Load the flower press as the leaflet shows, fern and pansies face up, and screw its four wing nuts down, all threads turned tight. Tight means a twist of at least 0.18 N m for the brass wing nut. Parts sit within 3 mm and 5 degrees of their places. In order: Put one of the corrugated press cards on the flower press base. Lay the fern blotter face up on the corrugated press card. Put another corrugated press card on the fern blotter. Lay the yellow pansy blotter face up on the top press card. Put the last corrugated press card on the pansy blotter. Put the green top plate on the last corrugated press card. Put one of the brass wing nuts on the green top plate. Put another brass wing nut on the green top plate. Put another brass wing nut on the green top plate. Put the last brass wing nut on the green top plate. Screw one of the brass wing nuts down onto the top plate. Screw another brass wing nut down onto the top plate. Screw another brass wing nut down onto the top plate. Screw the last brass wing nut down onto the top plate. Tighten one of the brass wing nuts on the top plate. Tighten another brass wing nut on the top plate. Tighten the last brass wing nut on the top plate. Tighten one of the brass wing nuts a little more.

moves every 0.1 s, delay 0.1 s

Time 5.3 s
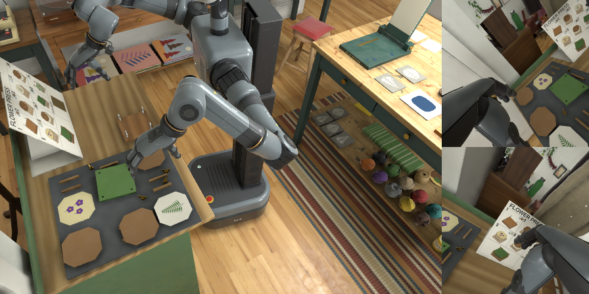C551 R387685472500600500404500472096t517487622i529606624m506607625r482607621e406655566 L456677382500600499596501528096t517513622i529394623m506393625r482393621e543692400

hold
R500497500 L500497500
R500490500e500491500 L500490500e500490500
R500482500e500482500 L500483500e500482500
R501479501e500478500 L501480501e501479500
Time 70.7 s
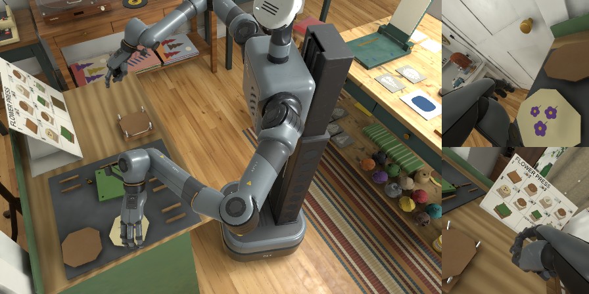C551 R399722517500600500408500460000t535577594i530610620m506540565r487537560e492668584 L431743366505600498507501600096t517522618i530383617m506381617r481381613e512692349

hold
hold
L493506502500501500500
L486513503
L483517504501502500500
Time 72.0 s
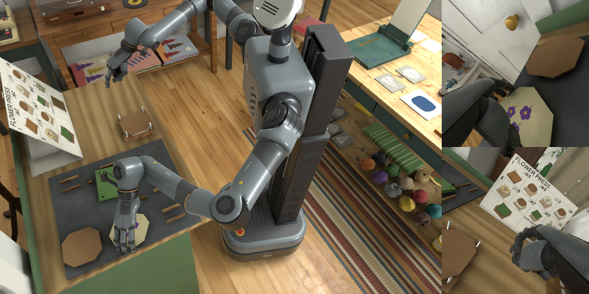C551 R399722517500600500408500460000t535577594i530610620m506540565r487537560e492668584 L424754367505600499510500600096t517526616i530381616m506380617r481381613e506698354

Lt500495501i499507504m500505503r500504503
hold
Lt500495502i499507504m500505503
Lt500495503i500504502m500505503r500504503
Lt500497502i500501500m500499500r501505503
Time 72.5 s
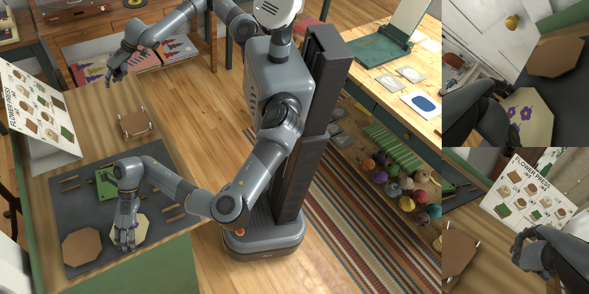C551 R399722517500600500408500460000t535577594i530610620m506540565r487537560e492668584 L424754367504600499510500600096t517521617i530388620m506385620r481384616e506698354

Lt500497501i500502501m500499500r501507504
hold
hold
Lt500497501i500504501m500502500r500502501
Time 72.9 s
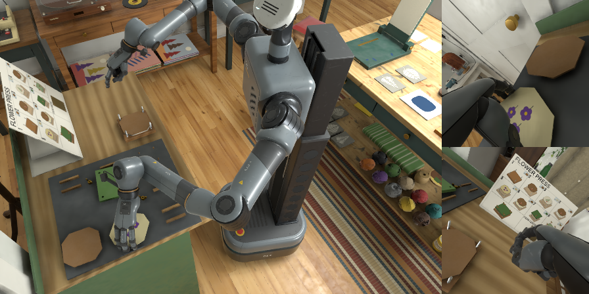C551 R399722517500600500408500460000t535577594i530610620m506540565r487537560e492668584 L424754367504600499510500600096t517520618i530388620m506385620r482390619e506698354

Lr500499500
L500497500i500503501r499500500
L500492500r500501500
L500483500
L500473500i500504502r500501500
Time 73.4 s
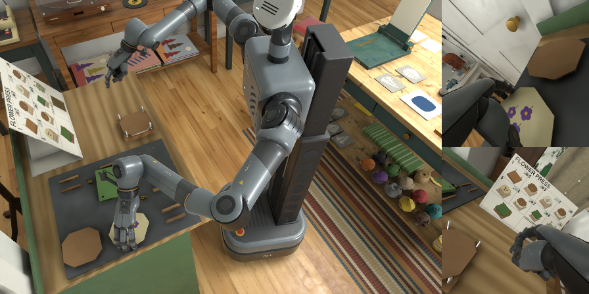C551 R399722517500600500408500460000t535577594i530610620m506540565r487537560e492668584 L424752367505600499510501599096t517519618i530388620m506387620r482391620e506697354

L499468505500503500500e499485496
L498467513500507500500
L498475522500513500500
L496488531500519500500
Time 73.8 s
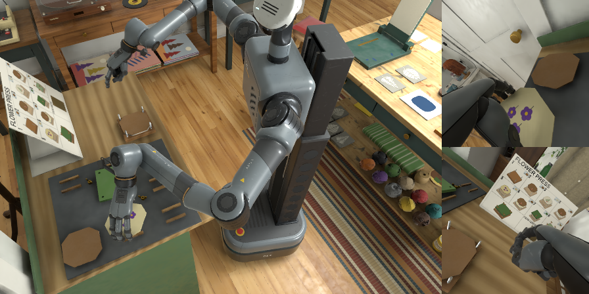C551 R399722517500600500408500460000t535577594i530610620m506540565r487537560e492668584 L423739371504600499517501599096t517519618i530388620m506387620r482391620e506692352

L495497536500523500500
L495500539500525500500
L496500540501525500500
L496500540501524500500e495499503
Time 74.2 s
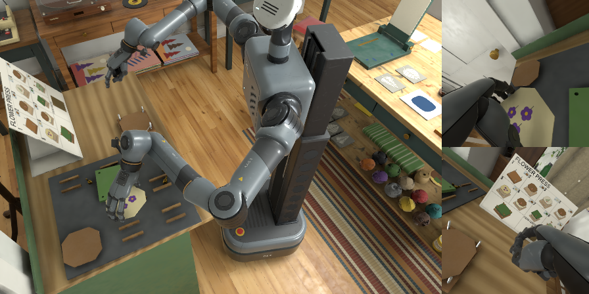C551 R399722517500600500408500460000t535577594i530610620m506540565r487537560e492668584 L421737387503600497550501587096t517519618i530388620m506387620r482391620e505691353

L496500539500524500500e493497504
L495499539500525500500e492497505
L495500539501524500500
L496500539501524500500
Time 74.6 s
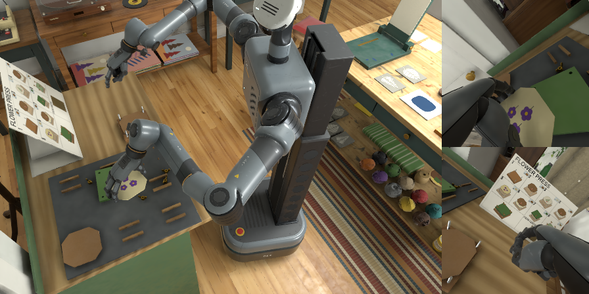C551 R399722517500600500408500460000t535577594i530610620m506540565r487537560e492668584 L419737403503600496577501563096t517519618i530388621m506387620r482391620e502691355

L496500539501524500500
L496500539501524500500
L496500539501524500500
L496500539500525500500e490497508
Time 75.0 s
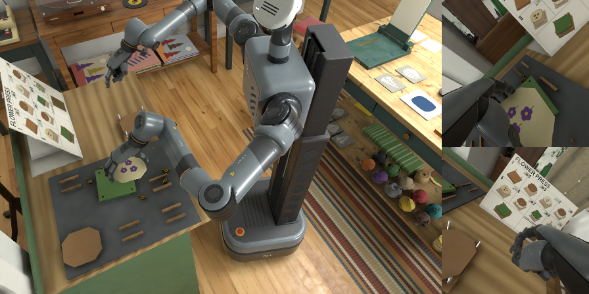C551 R399722517500600500408500460000t535577594i530610620m506540565r487537560e492668584 L417737420501600495595500532096t517519618i530388621m506387620r482391620e498692358

L495499539500525501500
L495499539501524501500
L496500539501524500500
L496500539501524500500
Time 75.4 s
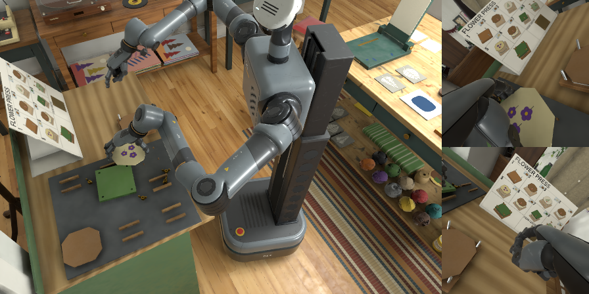C551 R399722517500600500408500460000t535577594i530610620m506540565r487537560e492668584 L415737437499600495600501496096t517519618i530388621m506387620r482391620e493691363

L495500539501524500500
L495500539501524500500
L496499538501524500500e486496517
L496499538500524500500e485493519
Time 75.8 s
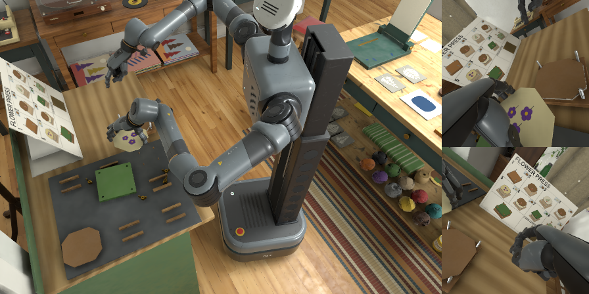C551 R399722517500600500408500460000t535577594i530610620m506540565r487537560e492668584 L413737454498600496592500460096t517519618i530388621m506387620r482391620e488692369

L495499539500524501500e485494521
L495500539501524501500
L496500536501524500500
L496500533501524500500
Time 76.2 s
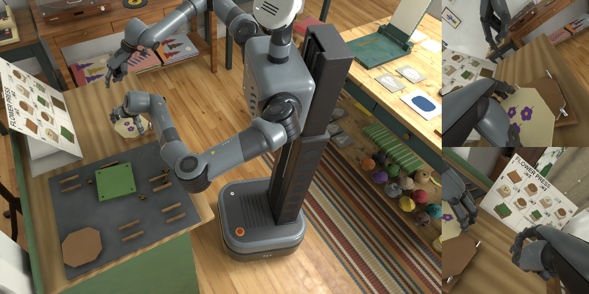C551 R399722517500600500408500460000t535577594i530610620m506540565r487537560e492668584 L411737469496600497574500433096t517519618i530388621m506387620r482391620e481689379

L497500528501522500500
L498501523500517500500
L498504518500511501500
L498509513
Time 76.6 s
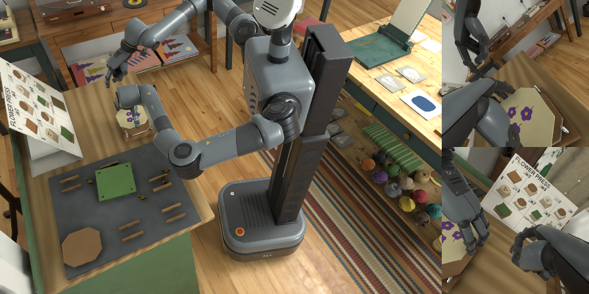C551 R399722518500600500408500460000t535577594i530610620m506540565r487537560e492668584 L410738483496600498548500412096t517519618i530388621m506387620r482391620e476688389

L499509507500501500500
hold
hold
hold
